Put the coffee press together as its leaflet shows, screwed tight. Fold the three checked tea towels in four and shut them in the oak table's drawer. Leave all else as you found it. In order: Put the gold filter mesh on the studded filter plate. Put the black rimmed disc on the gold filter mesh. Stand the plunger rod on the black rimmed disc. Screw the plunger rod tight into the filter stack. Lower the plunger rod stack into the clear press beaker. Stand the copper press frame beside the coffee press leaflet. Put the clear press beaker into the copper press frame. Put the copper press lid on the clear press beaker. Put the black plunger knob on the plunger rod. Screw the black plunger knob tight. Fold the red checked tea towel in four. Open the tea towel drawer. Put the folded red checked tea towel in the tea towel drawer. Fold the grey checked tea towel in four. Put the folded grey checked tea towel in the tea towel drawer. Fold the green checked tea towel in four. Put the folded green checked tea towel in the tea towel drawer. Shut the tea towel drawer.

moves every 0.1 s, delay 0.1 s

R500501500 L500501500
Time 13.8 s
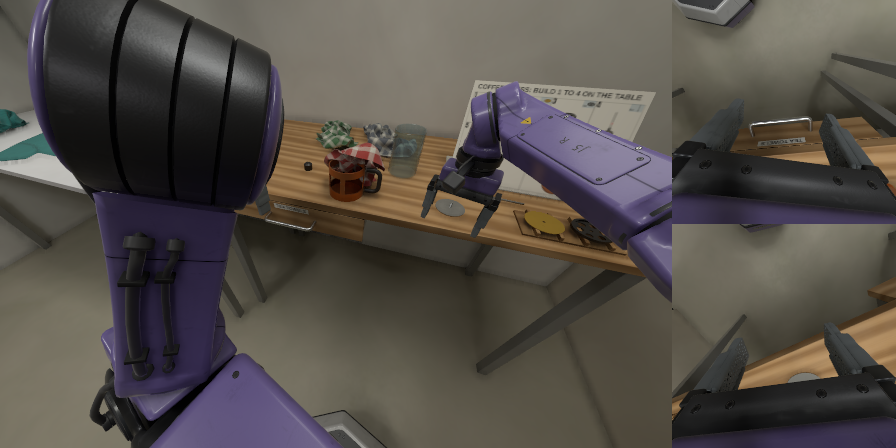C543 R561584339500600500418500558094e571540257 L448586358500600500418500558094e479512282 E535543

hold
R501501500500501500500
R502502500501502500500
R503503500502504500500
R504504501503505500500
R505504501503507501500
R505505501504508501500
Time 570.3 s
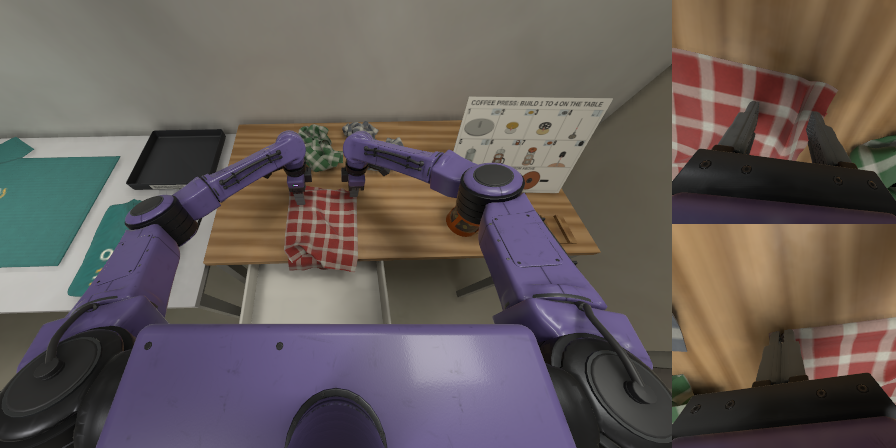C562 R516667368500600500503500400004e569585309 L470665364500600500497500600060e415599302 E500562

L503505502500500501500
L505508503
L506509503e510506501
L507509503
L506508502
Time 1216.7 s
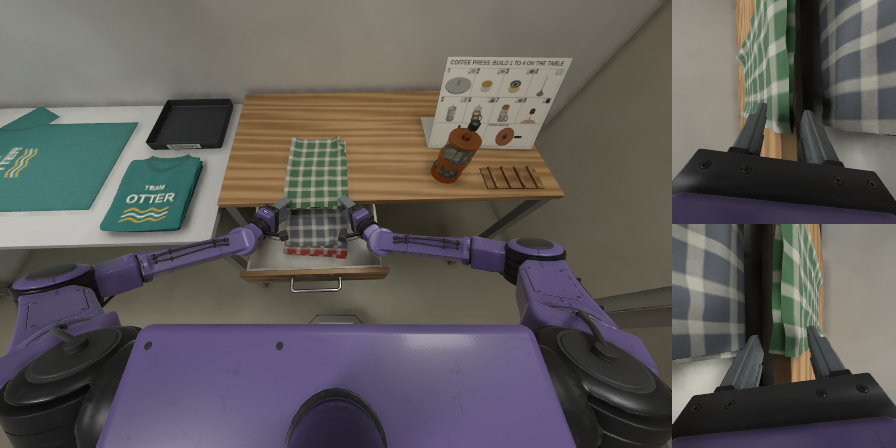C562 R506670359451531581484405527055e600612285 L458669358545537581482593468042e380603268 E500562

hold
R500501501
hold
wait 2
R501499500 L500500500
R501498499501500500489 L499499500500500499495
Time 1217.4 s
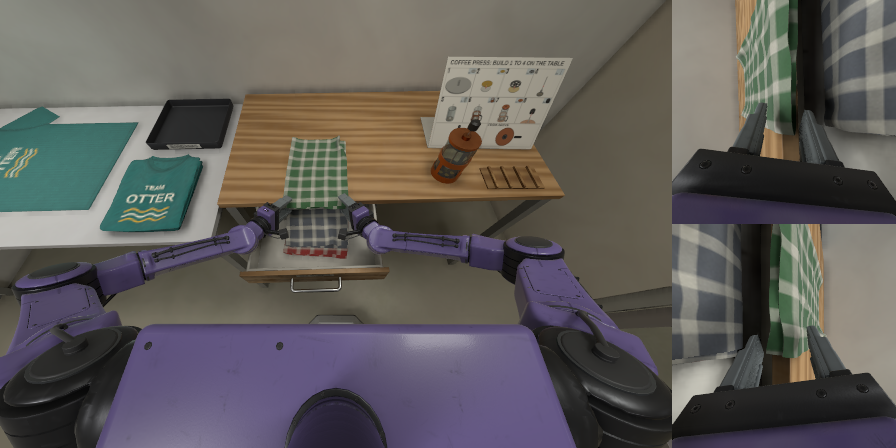C562 R506670361451531581484405527055e599612285 L458669359545537581482593468042e380603269 E500562

R502497498 L499499499
R501497498500500500486 L499499498500500500492
R501497498 L499499498
R501497498500500500489 L499499498500500500491
L499500498
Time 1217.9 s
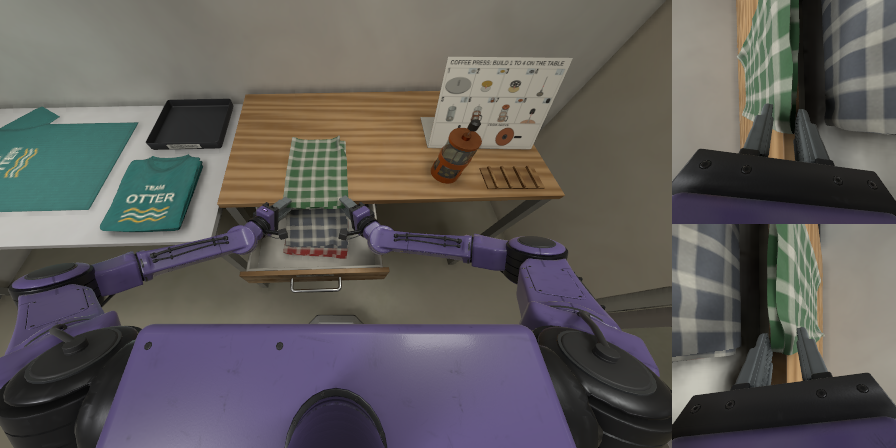C562 R507669360451531581484405526033e600611285 L458669358545537581482593468028e380602268 E500562

R501499498500500500489 L499500498500500500490
R501499498 L499500498
R501499498 L499499498
hold
hold
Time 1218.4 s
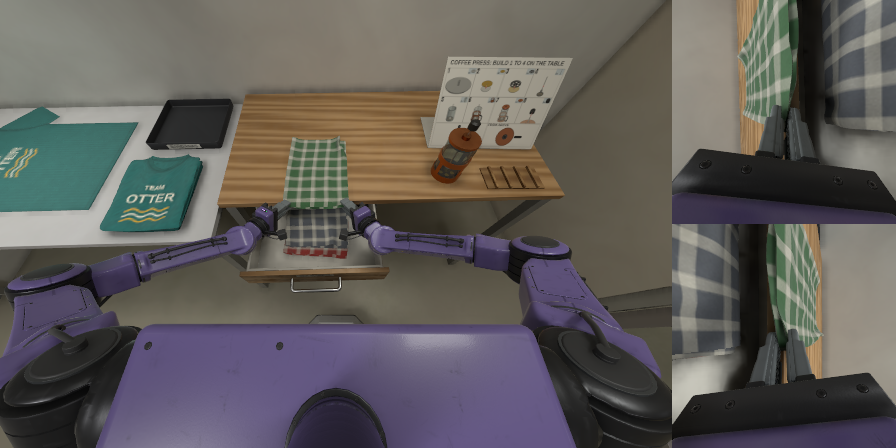C562 R507668359451531581484405526013e601610285 L457668358545537581482593468009e379602268 E500562

hold
R501501500500500500494 L500501500500500500491
R501501500500500500494
R500501499500500500494
R500501499500500500495
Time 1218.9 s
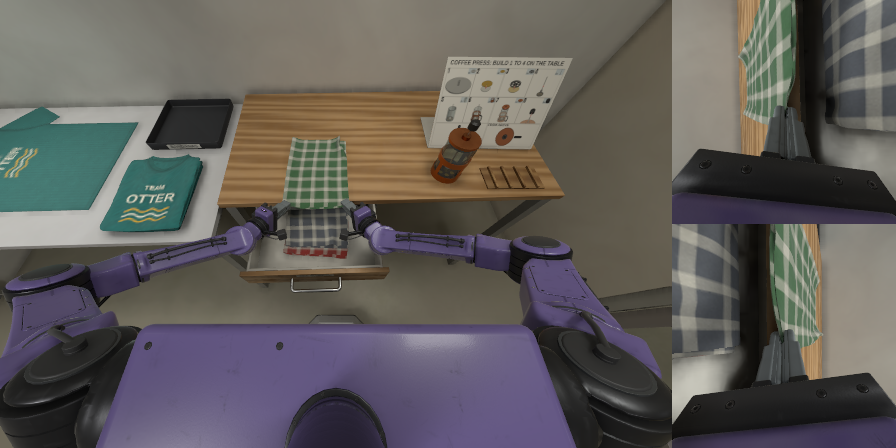C562 R507668359451531581484405526004e601610285 L457668358545537581482593468002e379601268 E500562

hold
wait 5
R500502499499500500500 L500501500499500500500
R500501499498500501500 L500500500498500499500
R500499499496500502500 L500498500497499498500
R500496499494500502500 L500495499495499497500
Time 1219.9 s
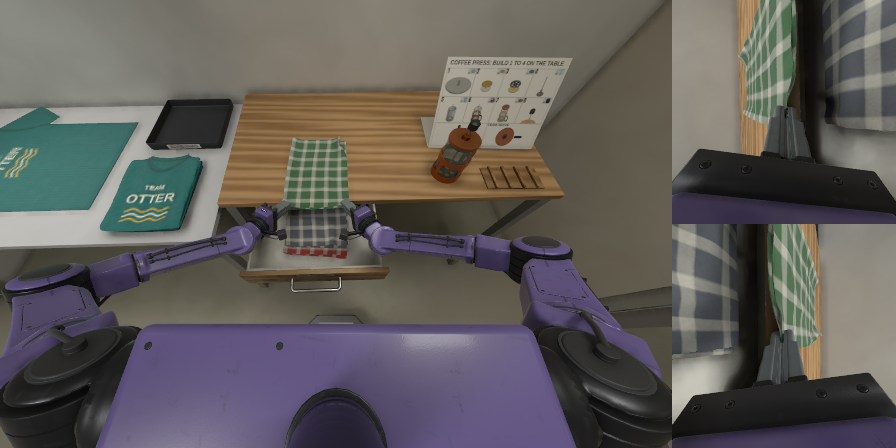C562 R507667359451531582484405526003e601610285 L457668358545537581482593467002e379601268 E500562

R500493498491501503500 L500492499494498496500
R500491498490501504500 L501490499492498494500
R501488498488502505500 L501487499491498493500
R501486498487502506500 L501485499489498492500
R500483497485502507500 L501483498488498491500
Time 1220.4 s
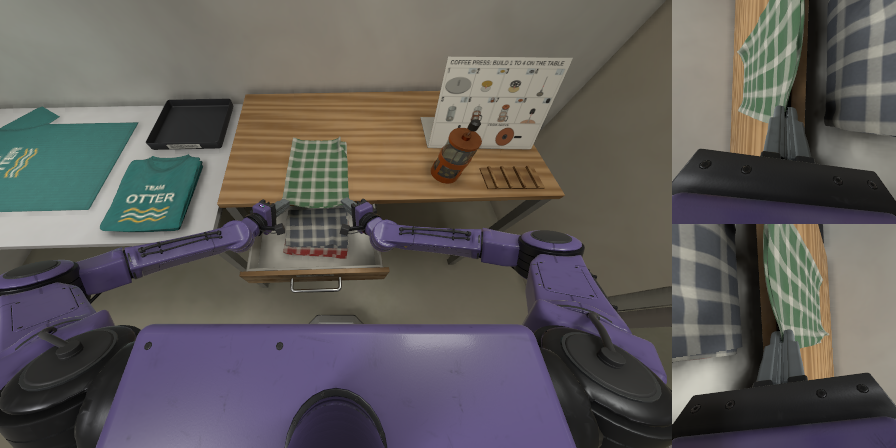C562 R507664359450538578489408538003e604606286 L457664357546542578489590458002e377597268 E500562

R500482498484502507500 L500481499487497491500
R500479498484501505500e507473508 L501479499487498493500
R500477498485501503500 L501476499487498496500
R500474498486500501500 L500475499487499498500
R500473499487500500500 L500473499487500499500
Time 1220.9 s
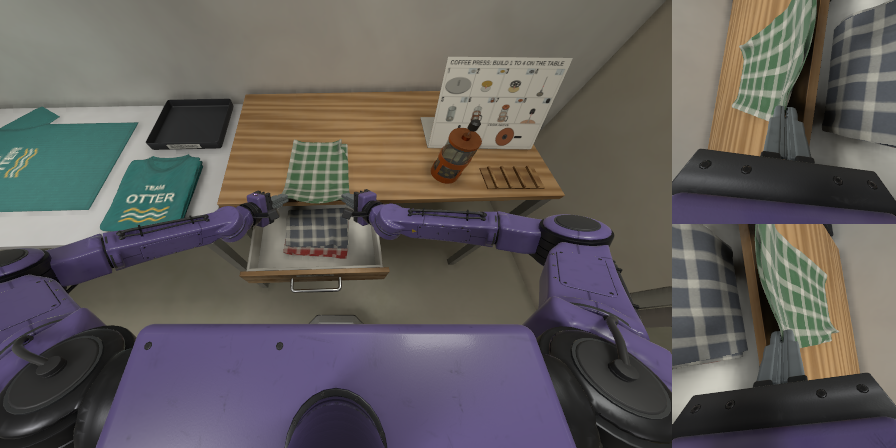C562 R508656357448550569498418558003e607595289 L458655357548550571501581442002e375587270 E500562

R500471499487500500500 L500472499487500499500
R500471499487500500500e500473506 L500471499487500500500e502459508
R500470499487500499500e498460508 L501471499487500500500
R500470499487500499500 L501470499487501500500
R500468499487500499500 L501469499487500500500
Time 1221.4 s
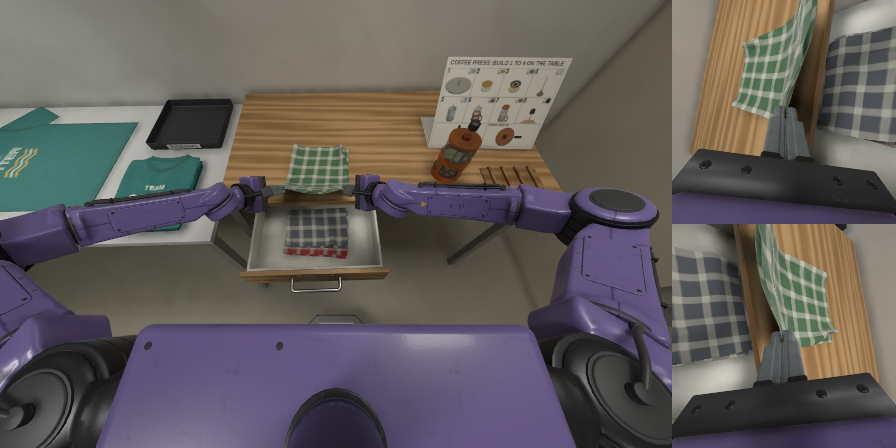C562 R508643357449562559499431572003e608580293 L458643356549562561502569428002e375570273 E500562

R500469499487500500500 L499469499487500500500
R500469499487500500500 L499469499487500501500
R500469498487500500500 L500469499487500500500
R500469498488500500500 L501469498488500500500
R499469498489500500500 L501469498489500500500
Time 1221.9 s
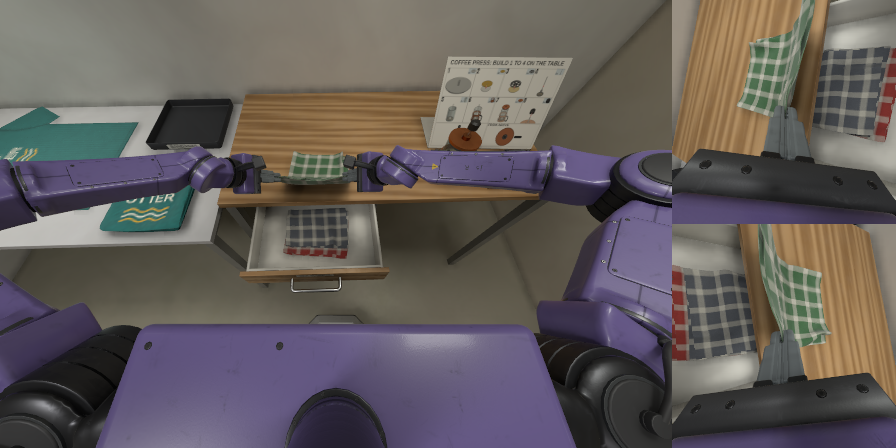C562 R508629357449572546498445584003e606563294 L457629356549573549502555416002e379552275 E500562

R499467498491500500500 L501467498491500500500
R499466498493500500500 L501465498493500500500
R500464498495500500500 L501463498495500499500
R500462498495500500500 L500463498495500500500
R500461498496500500500 L500461499496501500500
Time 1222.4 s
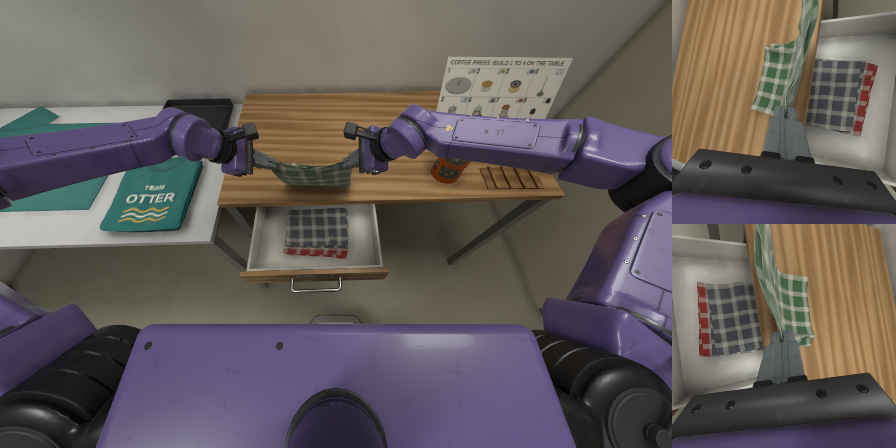C562 R508616356449577537498456590003e606555293 L458616355549578540502544410002e379548272 E500562

R500461498495500500500 L500462499495501500500
R500463499496500499500 L500462499496500500500
R500464499496500499500 L501464498496500500500
R500467498496499500500 L501467498496500500500
R500469498495500500500 L501470498495500500500
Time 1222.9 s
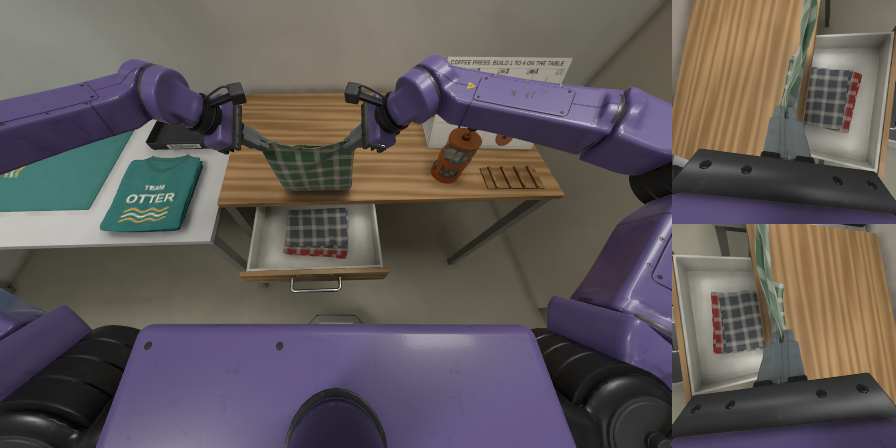C562 R507597355449580532498462592003e605549291 L457597354549580534502538408002e379544270 E500562

R500475498495500500500 L500475498495500500500
R500480498496500500500 L500480498496500500500
R500488497496500500500 L500487497496500500500
R500492496496500500500 L500493496496500500500
R500497491496500500500 L500497491496500500500
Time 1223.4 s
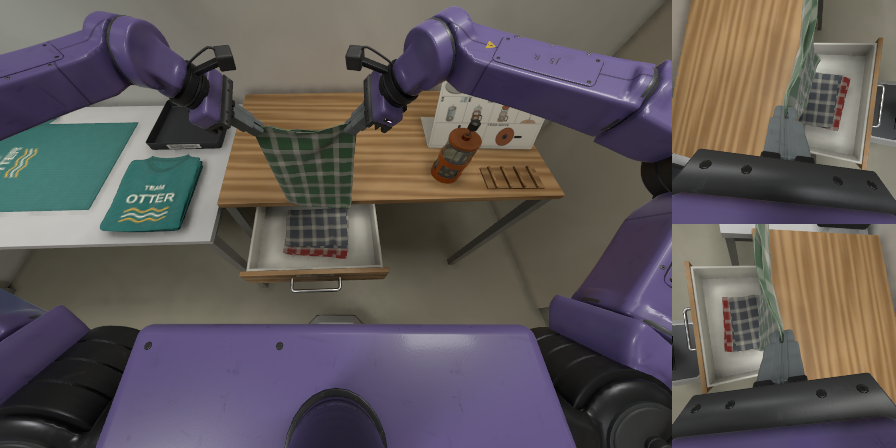C562 R508587354449582527498468595003e604545291 L458586353549582529502532405002e381540270 E500562

R500499486496500500500 L500499485496500500500
R501501478496500500500 L501501478496500500500
R501502472496500500500 L501502473496500500500
R501502470496500500500 L501502470496500500500
R501502470496500500500 L501502470496500500500
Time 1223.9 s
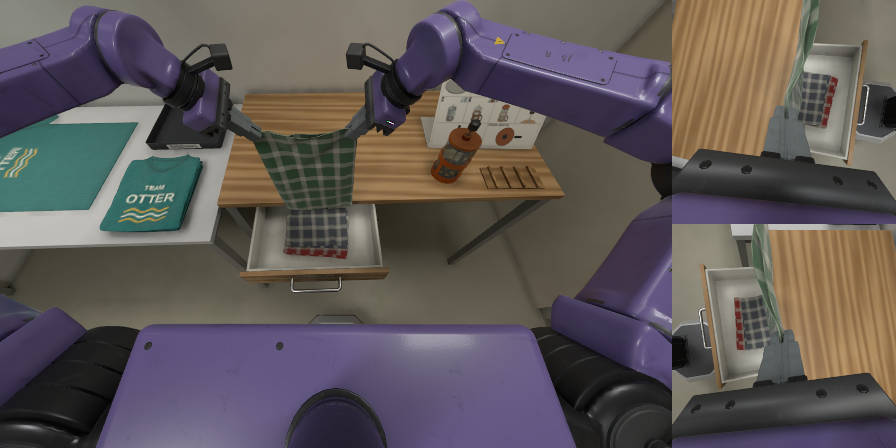C562 R508586348449583522498473596003e605544289 L458585347549584524502527404002e379540267 E500562

R500503472 L501503472e491504484
R501505474 L501506474497500500500
R501509475498499499500 L500508475
R501511476 L501511476
R500514476498500500500 L501514476
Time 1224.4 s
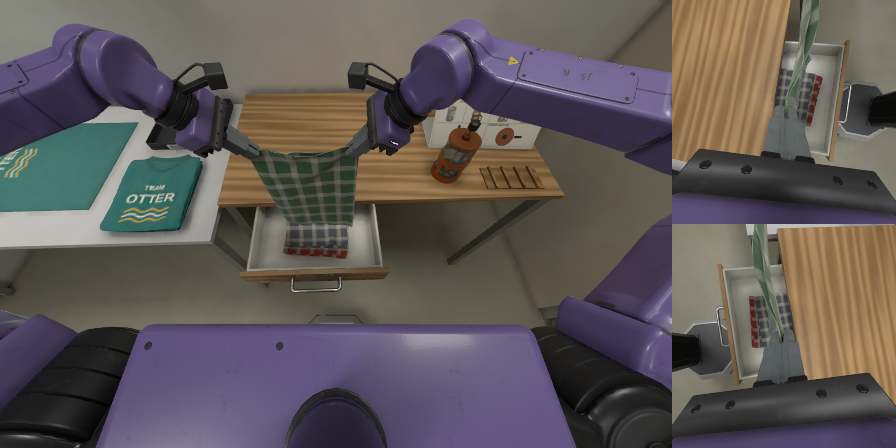C562 R508587336449584520498476597003e610545285 L458587335549584521502523403002e375543260 E500562

R500516476 L501516477498501500500
R501518477498500500500 L500518477e489522490
R501519478 L500519478e490523491
R501519480 L500519479499500500500
R500519481 L500519481499500500500
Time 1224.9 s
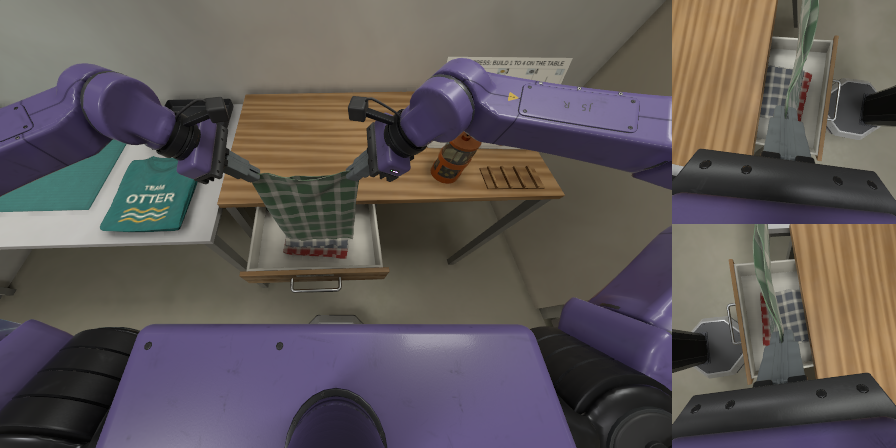C562 R508593326449584518498478598003e613546282 L458593325550585520502522402002e371551256 E500562

R500518483499500500500 L500518483
R500517485 L501517485
R500514487 L501514488499500500500
R501512490499500500500 L501512490
R501509493 L500509493
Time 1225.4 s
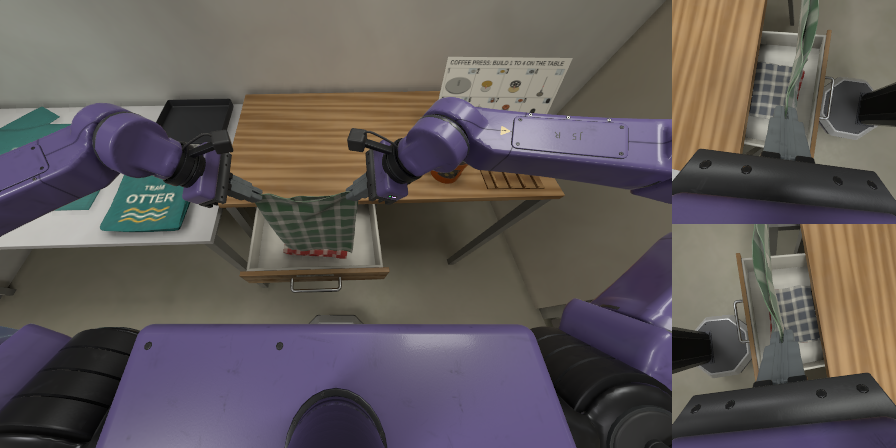C562 R508601319449585517498479598003e615548281 L458601318550585519502521402002e368559252 E500562

R500506496 L500506495
R500503498
L500502499
hold
hold
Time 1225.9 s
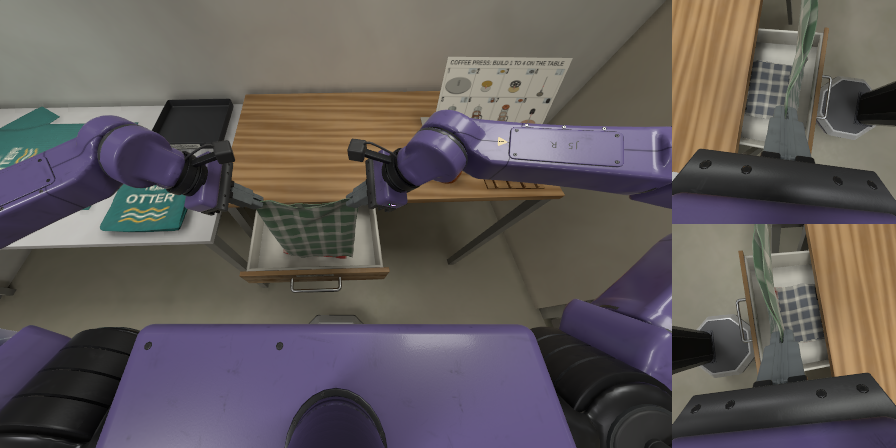C562 R508603317449585516498480598003e615549281 L458603316550585519502521402002e367561251 E500562

hold
hold
hold
hold
hold
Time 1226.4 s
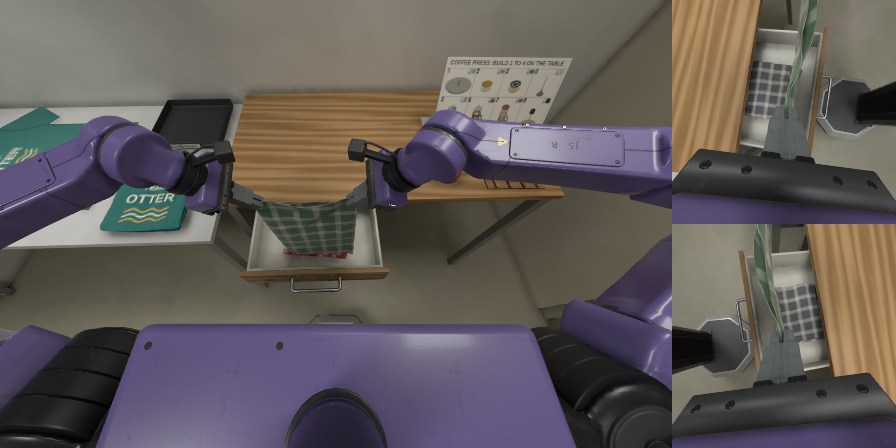C562 R508603317449585516498480598003e615549281 L458603316550585519502521402002e367561251 E500562

hold
R500501499
hold
hold
R500501500
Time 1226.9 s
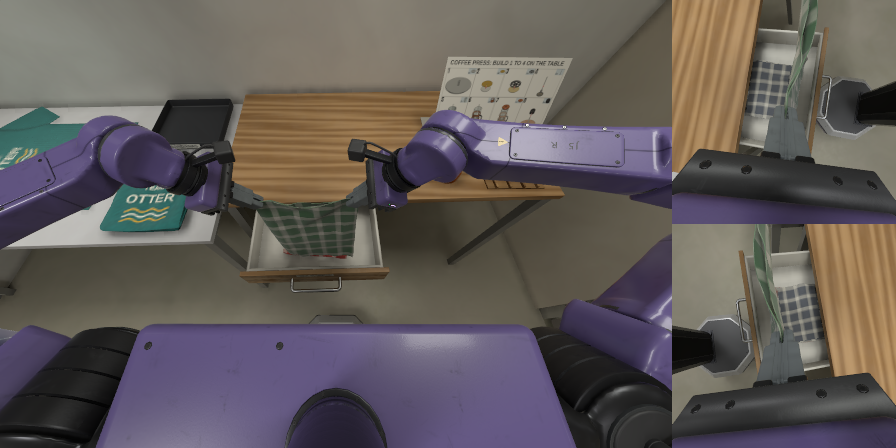C562 R508603316449585516498480598003e615549281 L458603316550585519502521402002e367561251 E500562

hold
hold
hold
R500502500
R499502500 L499501501
R499504501 L499502501
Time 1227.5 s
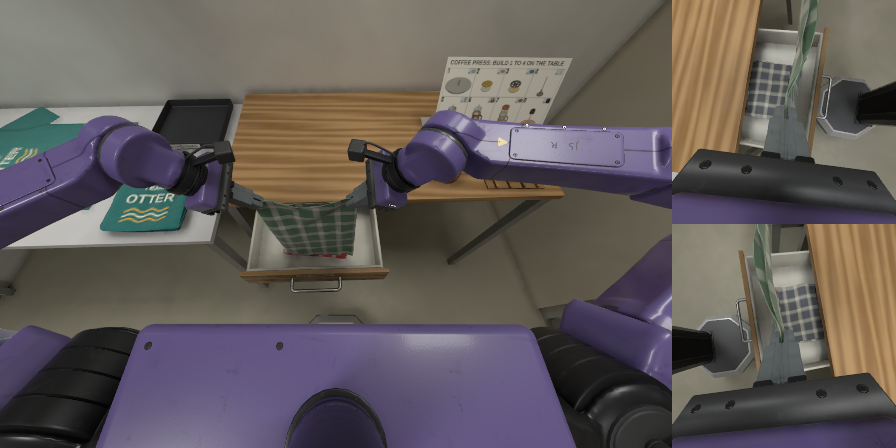C562 R508603317449585516498480598003e615549281 L458603316550585519502521402002e367561251 E500562

R498506502 L498504502
R498508503 L498506503
R498510504 L498507504
R498512504 L498509505
R499514505501500500500 L499511505
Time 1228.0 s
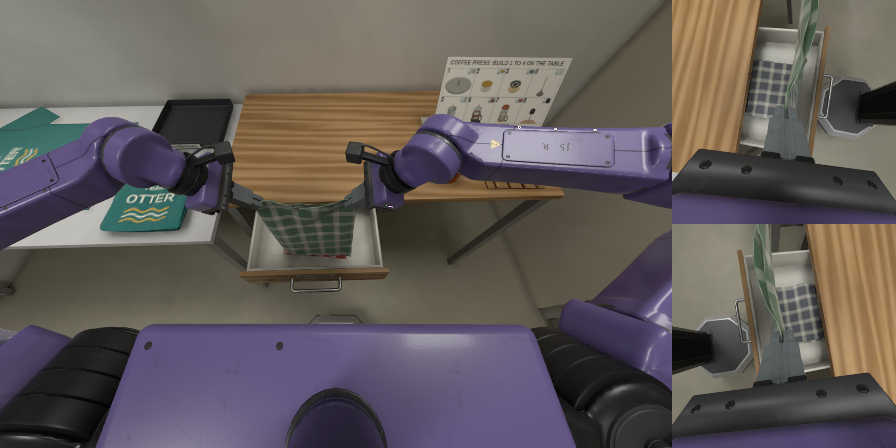C562 R508605318449585516498480598003e615549282 L458604317550585519502520402002e367561251 E500562

R499515505 L499514505
R500515505 L500515505
R500515506 L500515506
R501515507 L500514507
R500513510 L500513509
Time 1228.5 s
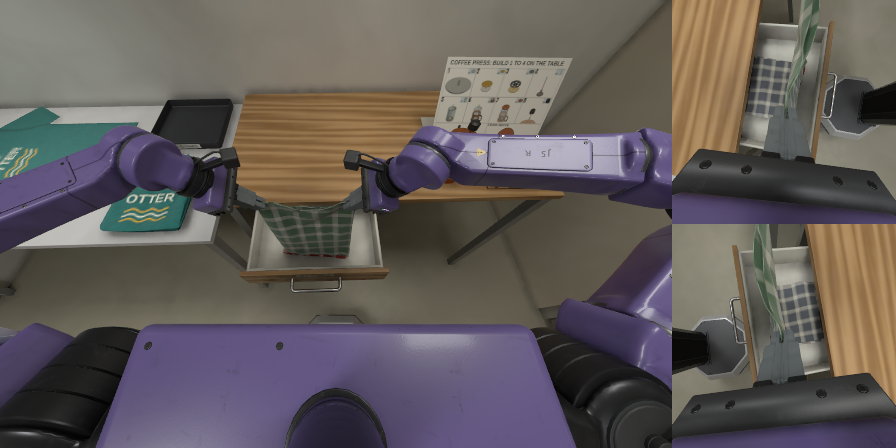C562 R507611320449585517498479598003e614551284 L457610319550585519502521402002e368560252 E500562

R500512512 L500512512
R500511514 L500511514
R500510516 L499510516
R500510518 L499510518500499500500
R500510518 L499510518
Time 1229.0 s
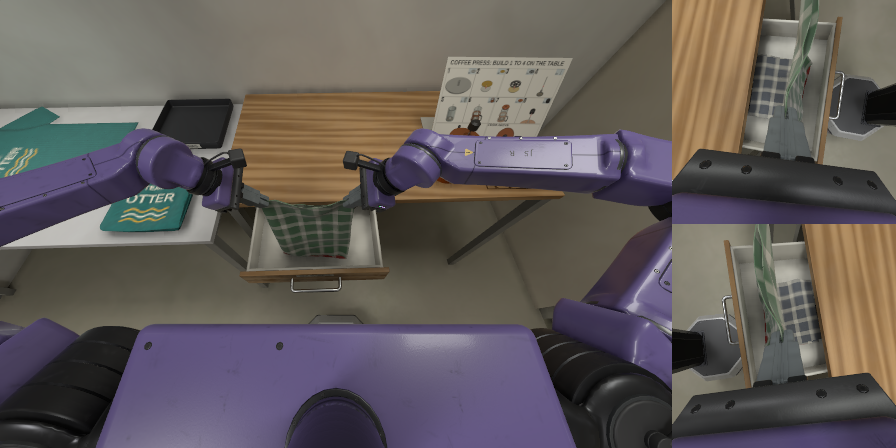C562 R507616325449585517498479598003e612553287 L457614324550585518502520402002e370557257 E500562

R500512518 L500512518
R500513517 L500513517
R500515517 L500515517
R499516517 L500516517
R499518517 L499518517
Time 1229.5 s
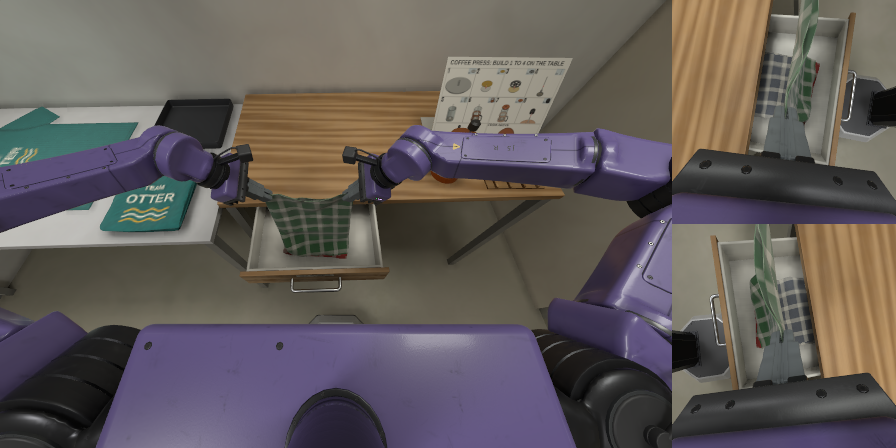C562 R507621333449585517498479598003e609555290 L457619332550585519502520402002e373554263 E500562

R500519516 L499519516
R500519516 L499519516
R500519516 L499519516
R500519516 L500519517
R500520516 L500519516
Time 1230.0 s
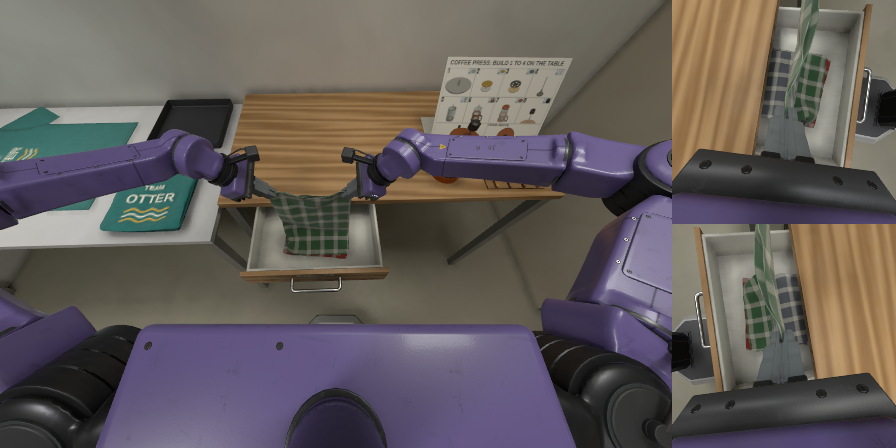C562 R507629340449585517498479598003e606559294 L457627339550585519502520402002e376553271 E500562

R500520516 L500519516
R500519516 L499519516
R500519515 L499519515
R500517514 L499518514
R500516512 L499516512
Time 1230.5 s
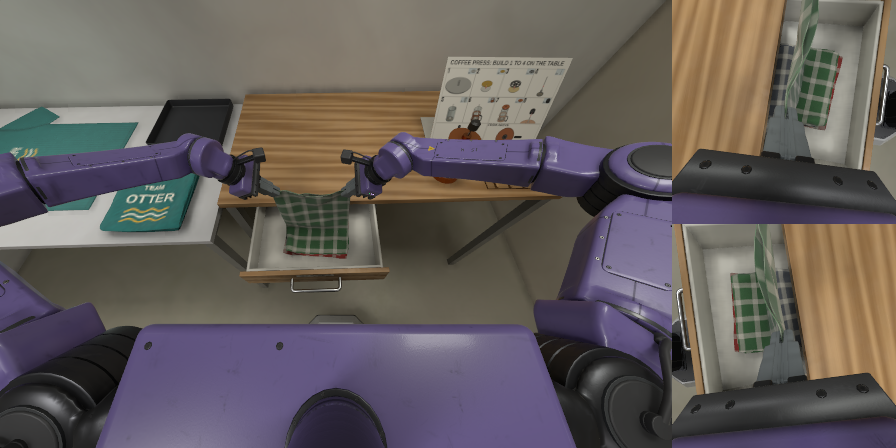C562 R507637347449585517498479598003e603564297 L457635346550585519502520402002e379555278 E500562

R500513510 L500514510
R500511507 L500510507
R500507505 L500507505
hold
hold
